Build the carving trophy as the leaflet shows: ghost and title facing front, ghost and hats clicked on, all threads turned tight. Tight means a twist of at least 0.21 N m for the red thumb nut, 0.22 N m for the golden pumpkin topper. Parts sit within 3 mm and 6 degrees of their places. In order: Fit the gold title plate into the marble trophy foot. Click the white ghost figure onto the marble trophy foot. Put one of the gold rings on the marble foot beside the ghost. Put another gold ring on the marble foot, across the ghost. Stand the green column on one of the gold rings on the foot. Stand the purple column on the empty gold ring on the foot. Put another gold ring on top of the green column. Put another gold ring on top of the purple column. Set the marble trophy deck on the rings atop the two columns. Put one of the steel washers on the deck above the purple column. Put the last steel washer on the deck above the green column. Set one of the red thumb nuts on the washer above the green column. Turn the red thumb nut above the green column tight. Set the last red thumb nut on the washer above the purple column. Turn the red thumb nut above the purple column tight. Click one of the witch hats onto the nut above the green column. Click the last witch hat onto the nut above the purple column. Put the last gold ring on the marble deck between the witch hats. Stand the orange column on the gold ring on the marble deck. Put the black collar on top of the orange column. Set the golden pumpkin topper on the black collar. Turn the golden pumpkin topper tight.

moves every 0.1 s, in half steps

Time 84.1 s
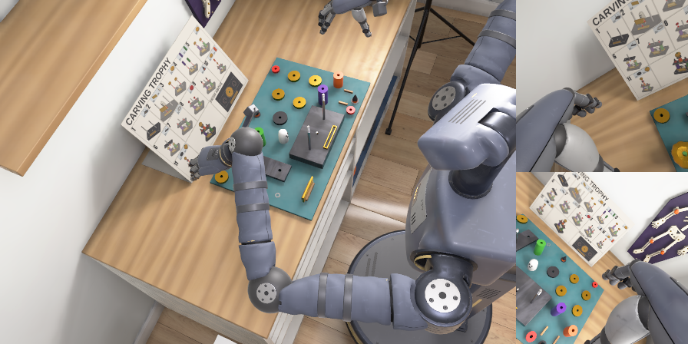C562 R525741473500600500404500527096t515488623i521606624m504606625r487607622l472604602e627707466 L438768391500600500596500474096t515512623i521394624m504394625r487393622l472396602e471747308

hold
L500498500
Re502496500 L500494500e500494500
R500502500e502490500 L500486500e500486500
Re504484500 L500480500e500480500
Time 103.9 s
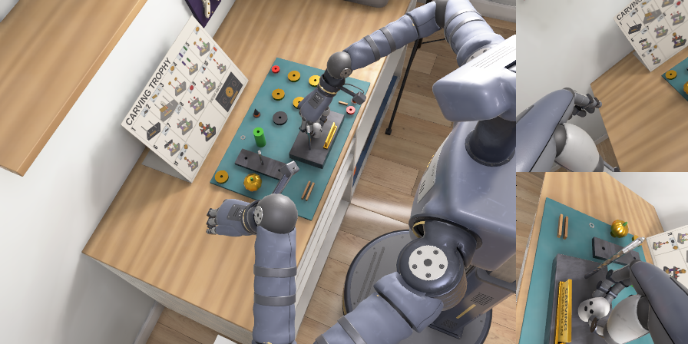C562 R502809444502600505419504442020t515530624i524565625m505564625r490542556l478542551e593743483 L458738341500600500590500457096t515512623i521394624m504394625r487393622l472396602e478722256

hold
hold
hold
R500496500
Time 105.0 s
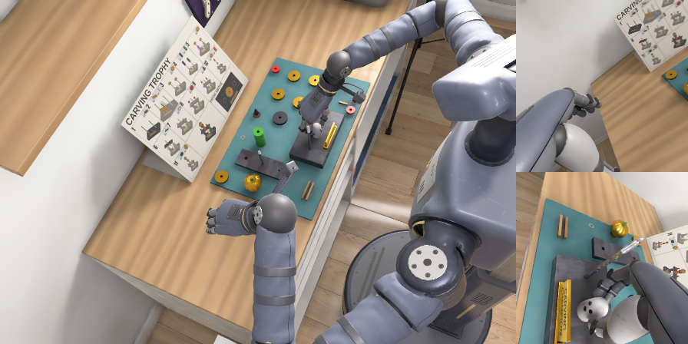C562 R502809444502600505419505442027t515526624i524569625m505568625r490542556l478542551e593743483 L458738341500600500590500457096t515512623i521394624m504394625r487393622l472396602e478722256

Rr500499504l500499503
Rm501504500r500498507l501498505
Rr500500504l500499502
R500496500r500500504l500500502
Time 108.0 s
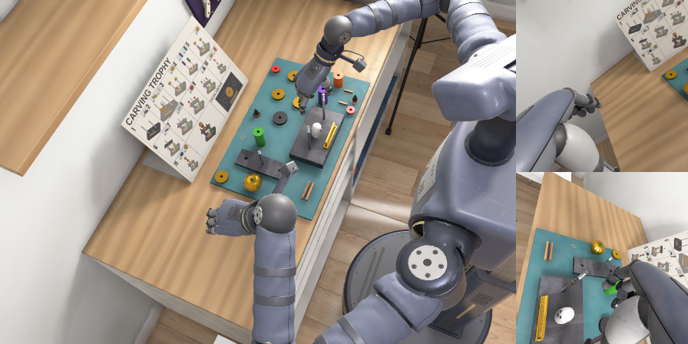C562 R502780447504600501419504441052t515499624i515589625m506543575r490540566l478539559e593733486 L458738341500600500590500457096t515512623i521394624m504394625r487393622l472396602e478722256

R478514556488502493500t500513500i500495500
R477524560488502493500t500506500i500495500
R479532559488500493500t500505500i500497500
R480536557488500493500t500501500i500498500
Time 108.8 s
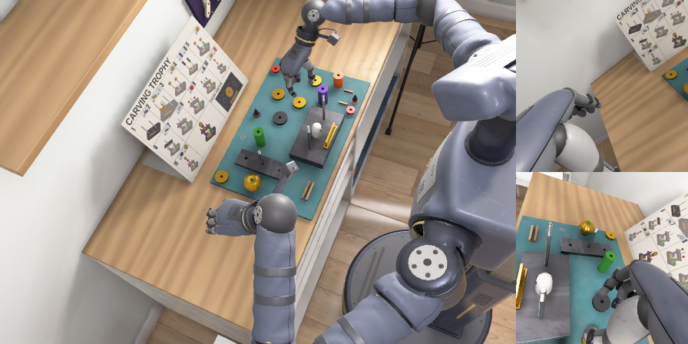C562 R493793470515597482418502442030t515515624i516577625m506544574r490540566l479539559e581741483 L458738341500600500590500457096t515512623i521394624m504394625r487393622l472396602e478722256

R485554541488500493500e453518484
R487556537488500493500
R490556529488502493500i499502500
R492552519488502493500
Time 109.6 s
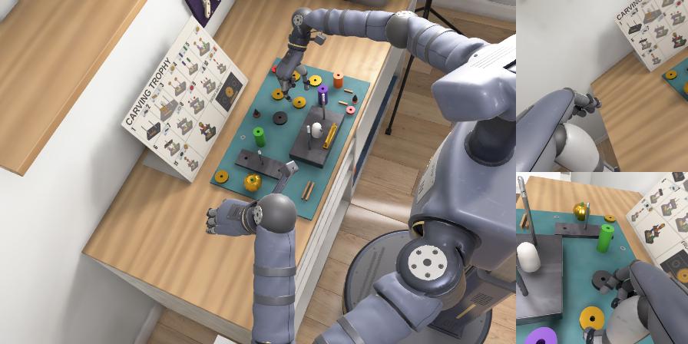C562 R490812479523592467418500443033t515514624i515580625m506543574r490540566l479539560e563748474 L458738341500600500590500457096t515512623i521394624m504394625r487393622l472396602e478722256

hold
hold
hold
R500522500
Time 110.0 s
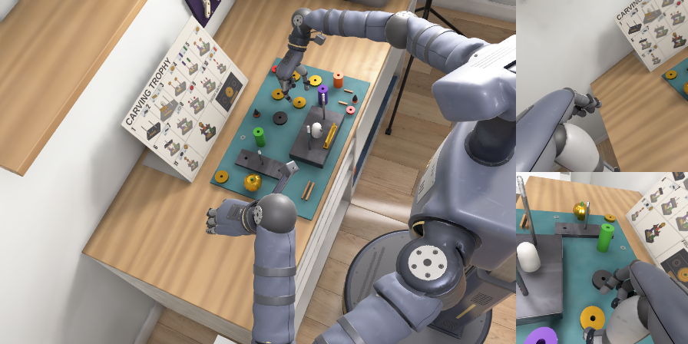C562 R490812479523592467418500443033t515514624i515580625m506543574r490540566l479539560e562748474 L458738341500600500590500457096t515512623i521394624m504394625r487393622l472396602e478722256

R500544498
R500550498502500500500
R500540500t499505500i500496500
R500526500i500495500
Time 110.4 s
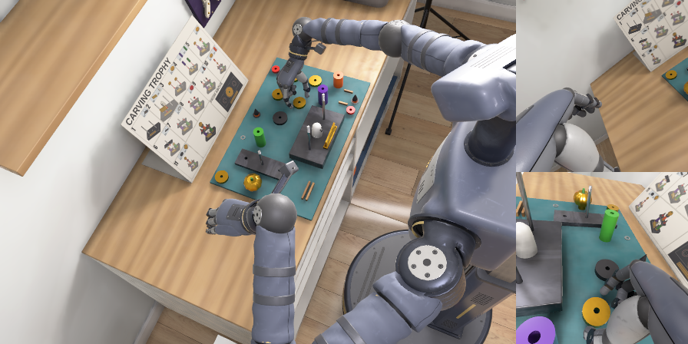C562 R490822478523592467418500443030t515516624i515578625m506543574r490540566l479539560e558751470 L458738341500600500590500457096t515512623i521394624m504394625r487393622l472396602e478722256

R500514500t500505500i500495500
Rt500504500i500495500
R500504500t500504500i500495500
Ri500494500
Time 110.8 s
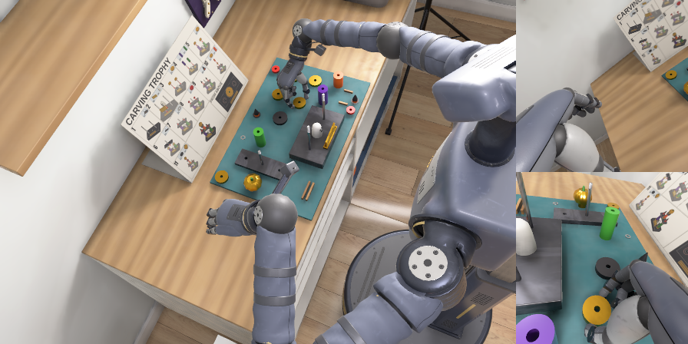C562 R490823479523592468418500443026t515518625i515574626m506543574r490540566l479539560e557752469 L458738341500600500590500457096t515512623i521394624m504394625r487393622l472396602e478722256

Rt500505500
Rt500502500i500498500
Rt500507499i501492499m500500499r500500499l500500499
Rt500512497i501487497m500500497r500500497l501500497
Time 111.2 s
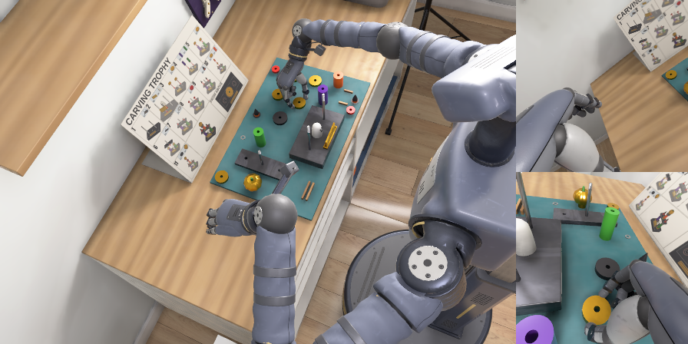C562 R490823478523592468418500443023t516520625i515572626m506543574r490540566l478539559e557752469 L458738341500600500590500457096t515512623i521394624m504394625r487393622l472396602e478722256

Rt501516497i502483496
R502504500m500500497r500500497l501501497
Rt500515497m500500497r500500497l501500497
Rm500500497r500500497l501500498
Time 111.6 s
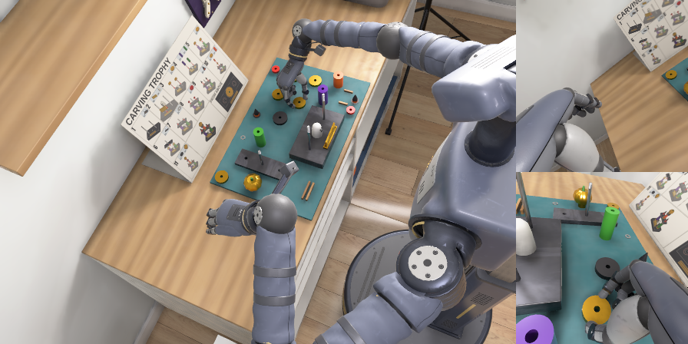C562 R490823479523592468418500443021t516521624i515571625m506543570r490540562l479539555e557752469 L458738341500600500590500457096t515512623i521394624m504394625r487393622l472396602e478722256

R502502500m500500497r500500497l500500498
R502482500
R502458500m500500497r500501497l500500498
R502428500t501510498i501490498m500500497l500501498e537472535
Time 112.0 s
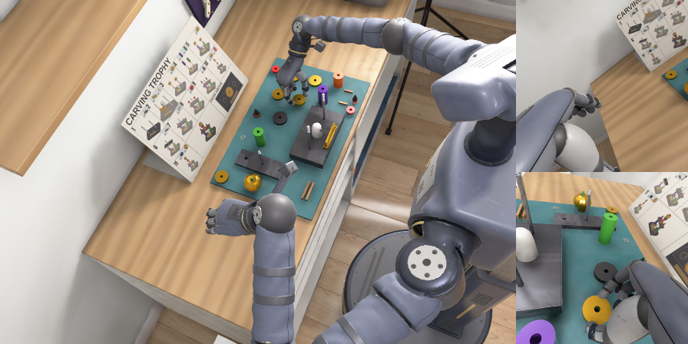C562 R490817479523592468418501443020t515522624i515571625m506543566r490540559l479540553e560751472 L458738341500600500590500457096t515512623i521394624m504394625r487393622l472396602e478722256

R502410498t500506499i500493499m500500497r500501498
R504402494t500507499m500501498r500501499
R511402487t500507499r500502499l500501500
R522408476m500501500
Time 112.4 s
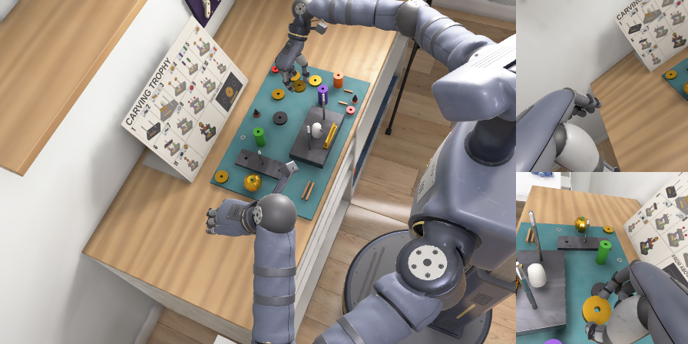C562 R491796477523592468418501443022t515521624i514571626m506544564r490542557l478541552e569743479 L458738341500600500590500457096t515512623i521394624m504394625r487393622l472396602e478722256

R533416464
R544426451498500500500t501509498i502491498e568470525
R548436444t501511498i502489498m500500499l500500499e571468521
R553450440t501512498i502488498r499501499
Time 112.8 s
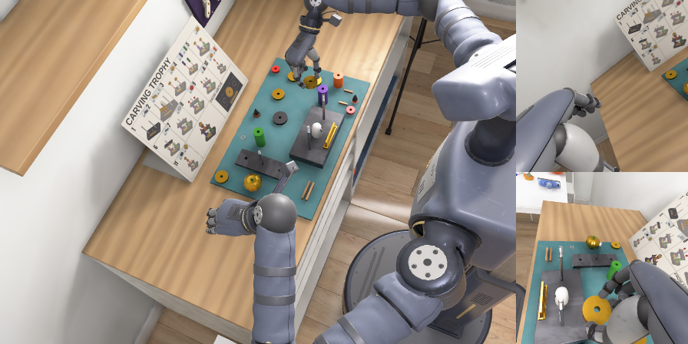C562 R501781466522592468418500443021t516521624i515571625m506544564r490542557l478541552e584737484 L458738341500600500590500457096t515512623i521394624m504394625r487393622l472396602e478722256

R551464440t500513497i501487497
R540486453t501515497i502485496m500501499
R524508470l500501500
R511512487t501512497i502488497
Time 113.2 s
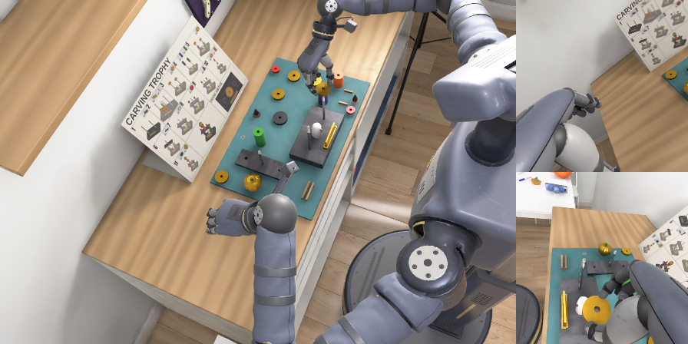C562 R508779457523592468418500443021t516521624i515570625m506545563r490543556l478542551e594734486 L458738341500600500590500457096t515512623i521394624m504394625r487393622l472396602e478722256

Rt500508499i501492499
Rt500507499i501494499m500499501l501500500
Rt500507499m500499502r500499501l501499501
R500500498i500493499
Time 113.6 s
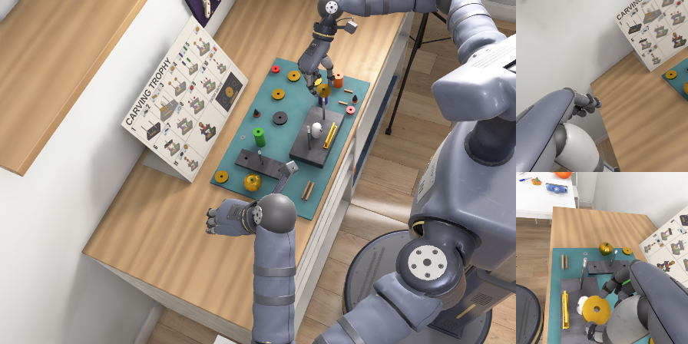C562 R508780457523592467418500443022t516521624i516571626m506544564r490543557l478542552e594734486 L458738341500600500590500457096t515512623i521394624m504394625r487393622l472396602e478722256

R498506498
R498514498502500498500
R498512500
hold
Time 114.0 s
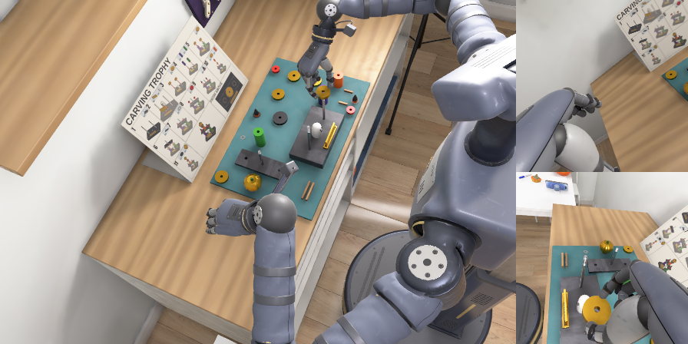C562 R508782457523592468418501443022t516521624i515571626m506544564r490542557l478541552e594735485 L458738341500600500590500457096t515512623i521394624m504394625r487393622l472396602e478722256

hold
hold
R502508498
R502520498
R502548500
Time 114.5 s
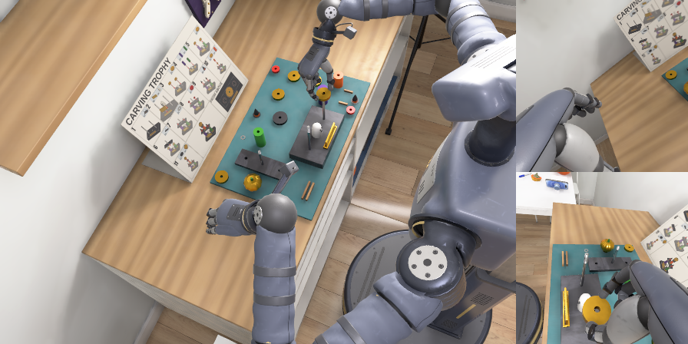C562 R508785457523592468418501443022t516521624i515571626m506544564r490542557l478541552e594736485 L458738341500600500590500457096t515512623i521394624m504394625r487393622l472396602e478722256

R500572500
R500586500
R500588500m500500501r500500501l500500501e489528491
R500588500t499506499
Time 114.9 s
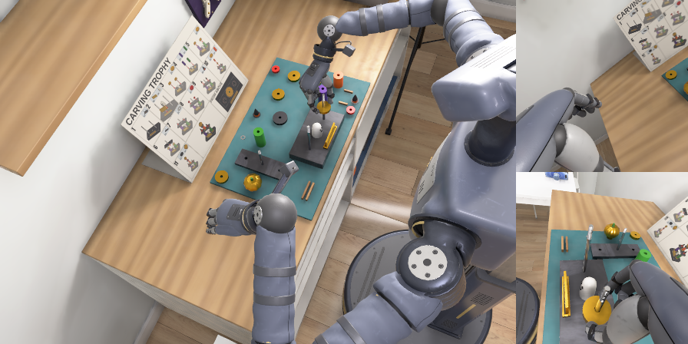C562 R508803457524592468418501443022t516521624i514571626m506544565r490542558l478541552e592742483 L458738341500600500590500457096t515512623i521394624m504394625r487393622l472396602e478722256

R500582500
R500564500
R500540500t500506499
R500518500
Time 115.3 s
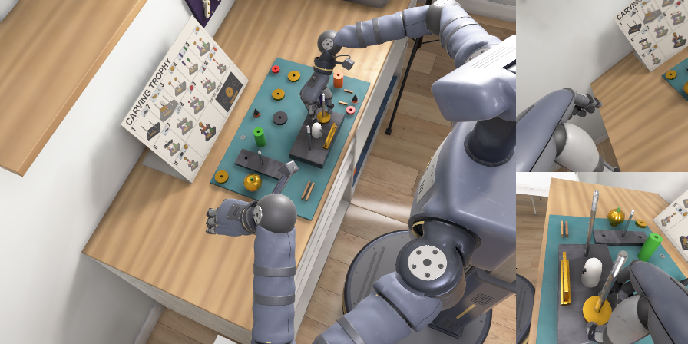C562 R508815457523592468418501443022t515521624i515571626m506544565r490542558l478541553e590748481 L458738341500600500590500457096t515512623i521394624m504394625r487393622l472396602e478722256

hold
Rt501508499
Rt501509499i501491498r500500499l501500499
Rt501508499i501493499m500500499
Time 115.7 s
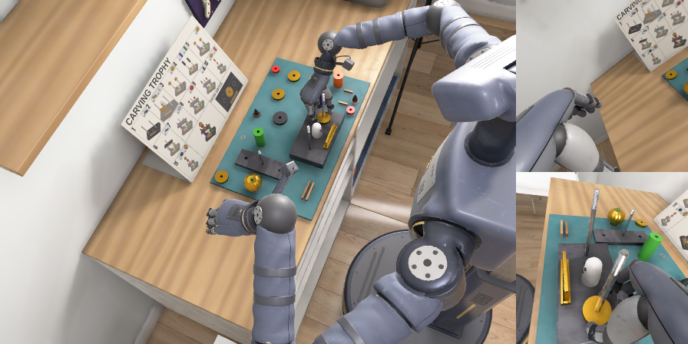C562 R508815457523592468418501443022t515521624i515571626m506544565r490542558l478541553e590748481 L458738341500600500590500457096t515512623i521394624m504394625r487393622l472396602e478722256

Rt500502500i500498500m500500499l500500499
R500502500t500499500i500501500m500500501r500500501l500500501
Rt500498500i500502500m500500501r500500501
Rt500497500i500504500l500500501
Rt500496500i500505500
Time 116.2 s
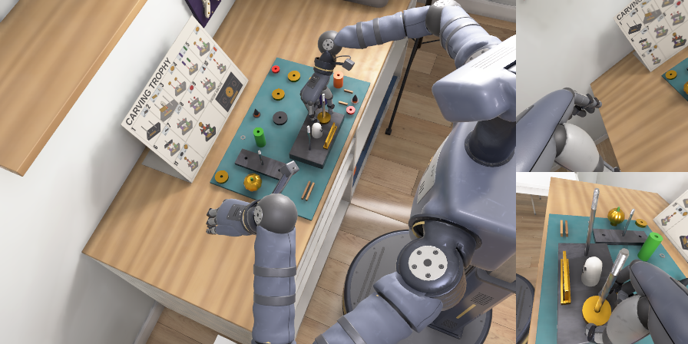C562 R508815457523592468418501443025t515518625i515572625m506544566r490542559l478541553e590748481 L458738341500600500590500457096t515512623i521394624m504394625r487393622l472396602e478722256

Rt500494500i500510500m500499504r500500502l500500502
Rt500496500i500511500m500500506
Ri500510500m500500506r500497504l501498503
Rt500501500i499507500m500500505r500498504l501499504
